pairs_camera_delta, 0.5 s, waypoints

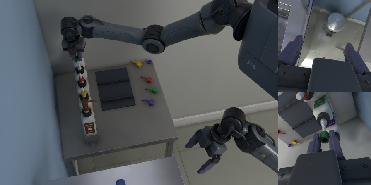R -286 -165 1655, 1 50 86, -100 -8 5, 22. L 199 229 1251, -47 66 58, -31 -74 59, 94. Base. Camera 2243, 0 -62 -78

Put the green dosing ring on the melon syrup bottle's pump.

R: position x=+1 y=+10 z=+13 grip=-21 | base forward=+0 left=+0 turn_left=+0.0
